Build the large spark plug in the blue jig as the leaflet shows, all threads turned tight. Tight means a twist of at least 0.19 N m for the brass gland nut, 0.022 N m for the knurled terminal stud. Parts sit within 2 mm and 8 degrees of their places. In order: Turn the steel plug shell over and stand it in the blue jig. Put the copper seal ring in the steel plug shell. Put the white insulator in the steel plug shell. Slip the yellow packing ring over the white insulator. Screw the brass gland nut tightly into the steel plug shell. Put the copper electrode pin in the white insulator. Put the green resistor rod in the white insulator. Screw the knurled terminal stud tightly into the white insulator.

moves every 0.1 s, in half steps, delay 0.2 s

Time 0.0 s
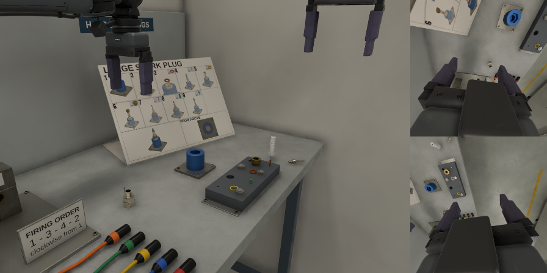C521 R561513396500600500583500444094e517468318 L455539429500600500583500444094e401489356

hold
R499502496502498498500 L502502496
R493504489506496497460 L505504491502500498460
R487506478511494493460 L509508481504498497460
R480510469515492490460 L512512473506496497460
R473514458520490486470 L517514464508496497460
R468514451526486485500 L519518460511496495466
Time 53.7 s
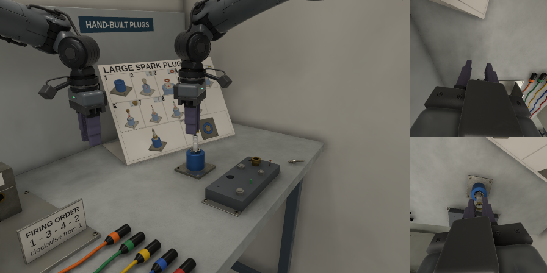C521 R491568438500600500523500597019e547475396 L428571425500600500569500428033e385484365

R500510500
R500510500
R500510500
R500510500
R500510500
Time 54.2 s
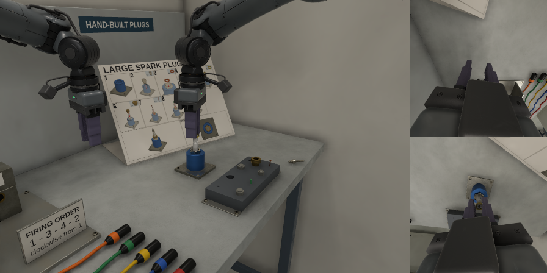C521 R491571438500600500523500597019e547476395 L428571425500600500569500428033e385484365

R498510500
R498510500
R500510500
R500510500
R500512500
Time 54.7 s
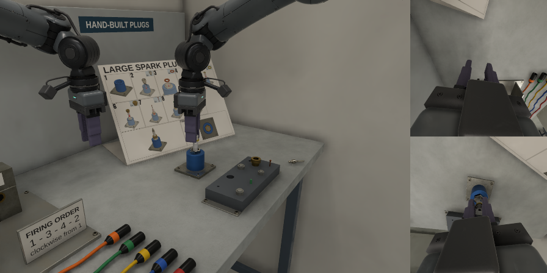C521 R491574438500600500523500597019e545477395 L428571425500600500569500428033e385484365

R500512500
R502510500
R502510500
R500510500
R500510500
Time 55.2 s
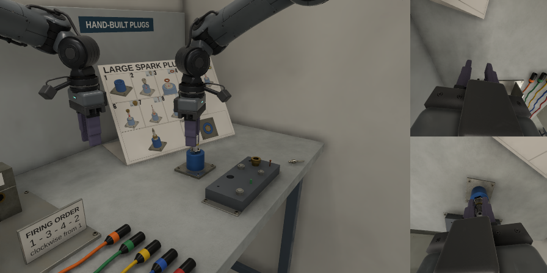C521 R491577438500600500523500597019e544477395 L428571425500600500569500428033e385484365

R500510500
R500510500
R500508500
hold
hold
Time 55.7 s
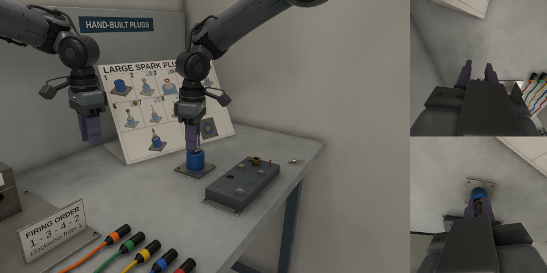C521 R491580438500600500523500597019e543478395 L429571425500600500569500428033e385484365

R498500500500500500513
hold
R500500500
hold
hold
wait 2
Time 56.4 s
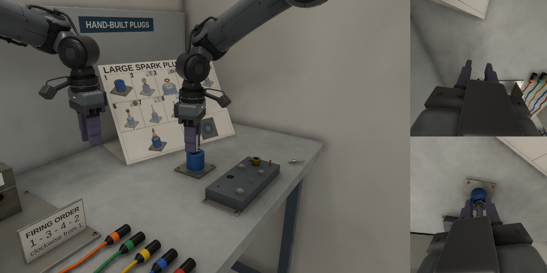C521 R491580438500600500523500597032e543478395 L429571425500600500569500428033e385484365

hold
R500494500
R500486500
R500474500
R502466500
R508464499500496500500
R519466496500492500507
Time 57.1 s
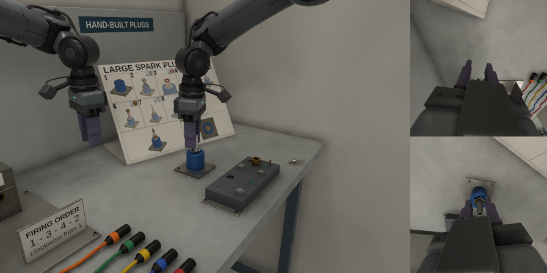C521 R491576438500600500523500597032e544477395 L428571425500600500569500428033e385484365

R533476494498486500500
R545490492498478500500
R560504490500472500500
R568512487500468500500
R572514487500466500500
